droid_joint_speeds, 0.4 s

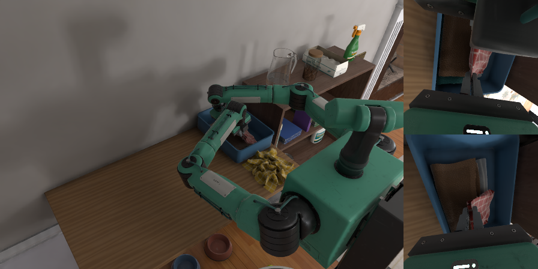R joints 87 16 -96 61 76 -100 -135, 734 -181 118, -3 -39 -92, 0 -92 39, 11. L joints 73 2 -77 75 72 -73 71, 626 -180 117, 11 -40 -91, -1 -92 40, 4. Torso joints 659. Base. Camera -166 750 1158, 57 -49 -66, -63 -78 4

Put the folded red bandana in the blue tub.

[-0.07, -0.12, -0.03, -0.09, -0.06, 0.04, 0.04, 0.93, -0.10, 0.11, 0.01, 0.04, 0.03, 0.04, -0.13, 0.97, 0.000, 0.000, 0.000, 0.000]
